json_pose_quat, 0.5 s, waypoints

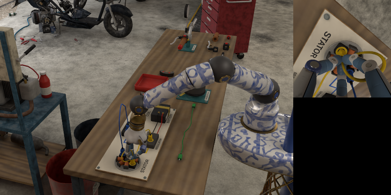R 550 313 919, 11 2 -99, 99 11 11, 1, tips 0 -8 147, 8 4 147, -8 4 147. Base. Camera 189 1355 1857, 24 -82 -51, -96 -28 0
{"arm": {"position": [0.550, 0.313, 0.919], "rotation": [0.036, 0.667, 0.743, 0.043], "gripper": 0.001, "thumb": [0.000, -0.008, 0.147], "index": [0.008, 0.004, 0.147], "middle": [-0.008, 0.004, 0.147]}, "base": [0.000, 0.000, 0.000]}

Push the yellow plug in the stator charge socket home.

{"arm": {"position": [0.550, 0.314, 0.919], "rotation": [0.036, 0.667, 0.743, 0.042], "gripper": 0.017, "thumb": [0.000, -0.023, 0.146], "index": [0.019, 0.011, 0.146], "middle": [-0.019, 0.011, 0.146]}}
